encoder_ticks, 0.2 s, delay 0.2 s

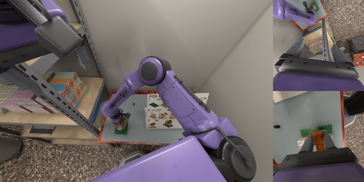R joints 114 -12 38 95 -36 -60 23, 385 -16 95, -10 -24 -97, -92 38 0, 38. L joints 161 27 78 98 87 135 -135, 328 79 620, 26 14 -96, -45 89 1, 94. Torso joints 826. Base. Camera 122 -26 756, 59 -21 -78, -34 -94 0
3349,1913,2480,3128,1637,1362,2314,38,3876,2350,2940,3158,3041,3582,507,94,826,0,0,2048

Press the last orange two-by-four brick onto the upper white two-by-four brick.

3407,1969,2490,3221,1521,1548,2308,12,3875,2349,2940,3157,3041,3582,508,94,826,0,0,2048
